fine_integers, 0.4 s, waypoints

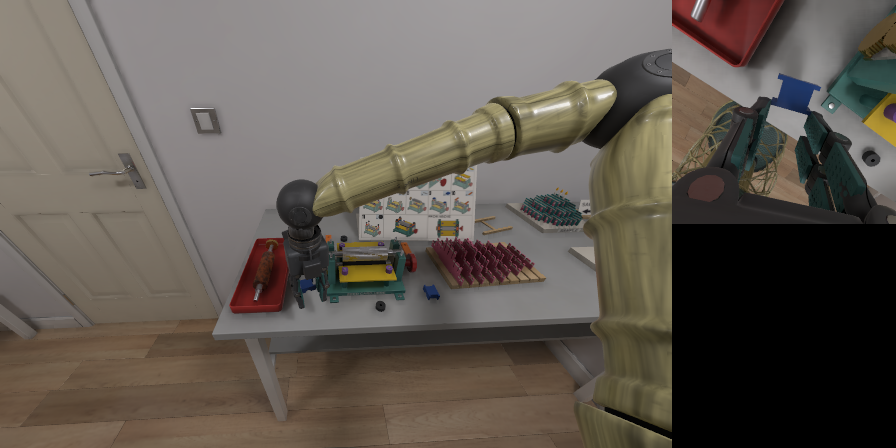R 489 43 92, 1 0 -100, 32 -95 0, 39. Base. Camera 139 -4 510, 83 -3 -55, -4 -100 0
48941,4271,9180,-30973,-5169,-158,3917,0,0,0

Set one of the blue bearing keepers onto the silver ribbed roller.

53930,887,16561,-27998,-14197,-51,3624,-2,1,3
